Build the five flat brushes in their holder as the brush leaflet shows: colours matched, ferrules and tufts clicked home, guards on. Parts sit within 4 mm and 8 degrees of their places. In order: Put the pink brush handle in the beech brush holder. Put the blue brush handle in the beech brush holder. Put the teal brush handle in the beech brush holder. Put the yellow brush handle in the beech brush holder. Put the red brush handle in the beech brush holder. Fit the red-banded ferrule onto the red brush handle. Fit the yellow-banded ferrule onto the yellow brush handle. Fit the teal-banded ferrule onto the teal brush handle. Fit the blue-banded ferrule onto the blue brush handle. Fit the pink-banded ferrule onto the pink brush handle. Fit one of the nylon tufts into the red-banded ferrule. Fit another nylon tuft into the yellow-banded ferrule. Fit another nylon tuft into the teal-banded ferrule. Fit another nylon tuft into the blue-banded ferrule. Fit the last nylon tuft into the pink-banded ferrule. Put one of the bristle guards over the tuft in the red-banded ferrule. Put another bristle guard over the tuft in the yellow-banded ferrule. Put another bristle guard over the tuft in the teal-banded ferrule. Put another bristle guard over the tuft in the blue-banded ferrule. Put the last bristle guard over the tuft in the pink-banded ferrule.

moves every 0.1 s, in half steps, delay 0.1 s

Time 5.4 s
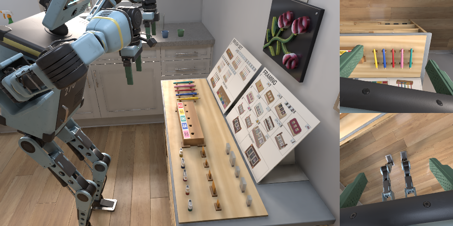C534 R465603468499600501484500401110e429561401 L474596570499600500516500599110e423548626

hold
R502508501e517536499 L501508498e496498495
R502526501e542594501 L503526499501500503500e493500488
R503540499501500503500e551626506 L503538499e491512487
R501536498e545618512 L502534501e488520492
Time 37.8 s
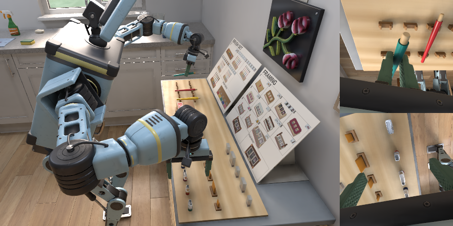C534 R511654389498600501400499493110e445600349 L520654584477596487485483403013e461589619

L504466398471530467500
L502482394470530466500
L501488391468532468500
L501496391468532468500
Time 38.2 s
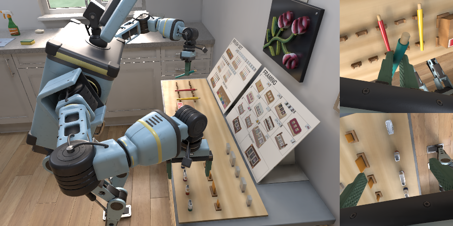C534 R511654389498600501400499493110e445600349 L521647561495595469456470415013e459589621

L502500390470530466500e508518498
L500500390470530466500e513520491
L498498389470532466500e518526490
L498500389470532466500e522532488
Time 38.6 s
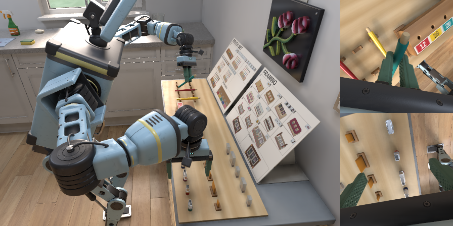C534 R511654389498600501400499493110e445600349 L520647537508585448430467437013e462594620

L500500390470530466500e530536479
L497500391468530468500e532540476
L497498391468532468500e536546471
L497498391470532466500
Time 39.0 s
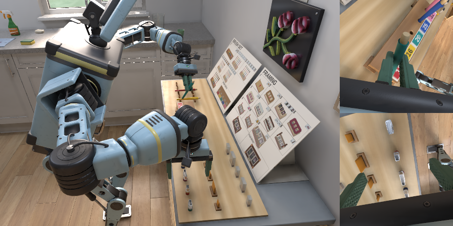C534 R511654389498600501400499493110e445600349 L519646513512567427410476463013e469602614

L495498394471530467500
L496498407474526471500
L497500424477522476500
L497500446485514483500
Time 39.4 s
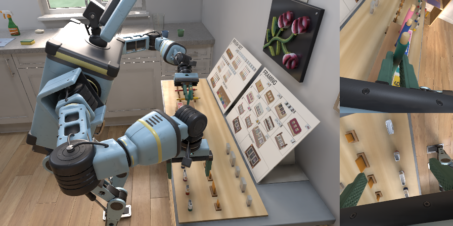C534 R511654389498600501400499493110e445600349 L518645491508549413401493487013e476615605

L496500466490508489500
L498500484494504494500
hold
hold
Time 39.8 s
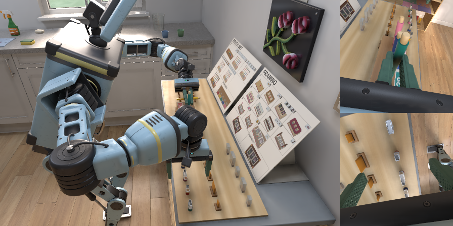C534 R511654389498600501400499493110e445600349 L518645485506542409400500493013e477619602

hold
L500510500
L500518500
L500522500
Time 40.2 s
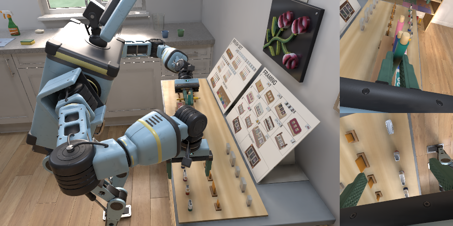C534 R511654389498600501400499493110e445600349 L518647485506542409400500493013e477620602

L500524500
L500534500
L500538500
L502530501
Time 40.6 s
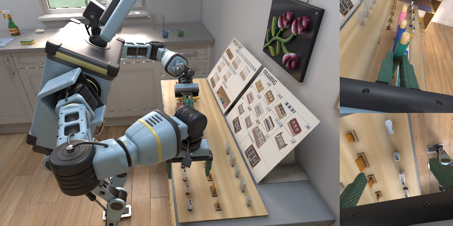C534 R511654389498600501400499493110e445600349 L518654485506542409400500493013e477624602

L500518500
hold
L500502500
hold
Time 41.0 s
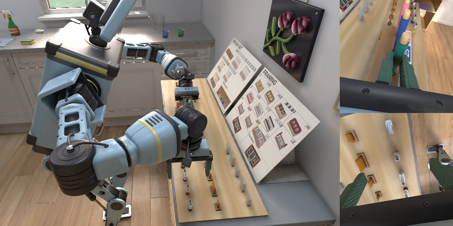C534 R511654389498600501400499493110e445600349 L518656485506542409400500493013e476626602

hold
L500500500500502500523
hold
hold
hold
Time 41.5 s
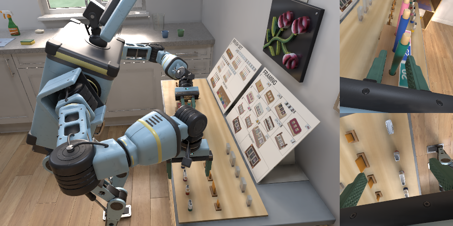C534 R511654389498600501400499493110e445600349 L518656485505542409400500494036e476626601

L501498503
L499490521
L497482541501498503500e482480531
L501486553510488511500e483454537
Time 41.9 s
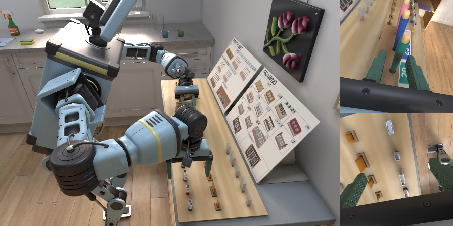C534 R511654389498600501400499493110e445600349 L518654489506542409400499493036e474624605

L508496558521478523500
L511502557527472532500
L512506555531468537500
L511506557534464539500
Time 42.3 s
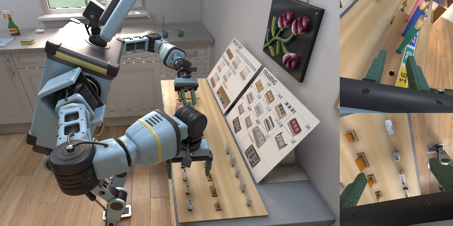C534 R511654389498600501400499493110e445600349 L520654502512560421406481471036e473608610

L510506559536464540500
L510504559534464539500
L510504559534464539500
L508506558534464539500e509444479
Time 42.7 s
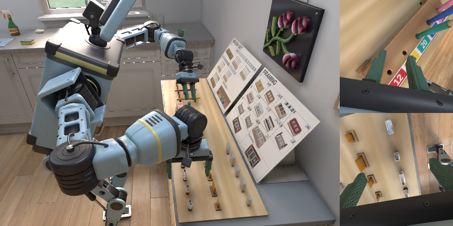C534 R511654389498600501400499493110e445600349 L522655515509582443427467440036e473595609

L505506558534464539500e513450473
L504506557534464539500
L504508557536464540500
L504510557534464539500
